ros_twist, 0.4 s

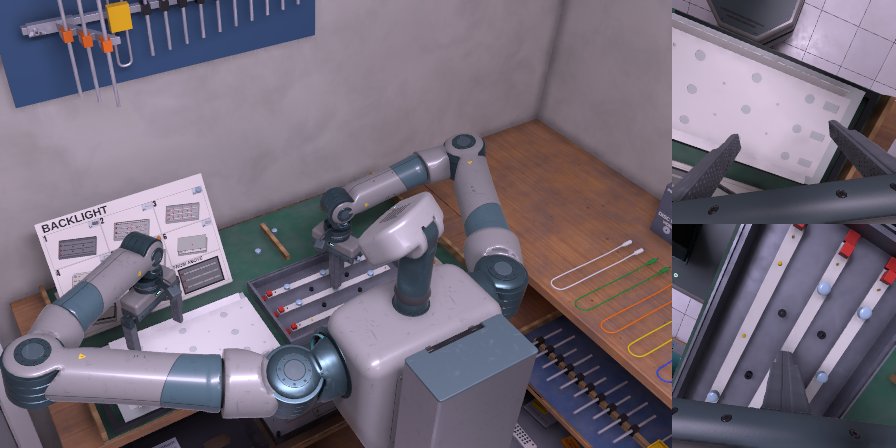R 507 -123 43, 0 0 -100, 94 35 0, 0. L 481 362 129, 0 0 -100, -50 87 0, 128. Base. Camera -662 613 1393, 65 -41 -64, -51 -86 2

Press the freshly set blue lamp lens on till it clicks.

right_twist: {linear: {x: 0.001, y: -0.001, z: 0.024}, angular: {x: 0.00, y: 0.00, z: 0.00}}
right_gripper: {position: 0.000}
left_twist: {linear: {x: 0.000, y: 0.000, z: 0.000}, angular: {x: 0.00, y: 0.00, z: 0.00}}
left_gripper: {position: 0.128}
cmd_vel: {linear: {x: 0.000, y: 0.000}, angular: {z: 0.000}}
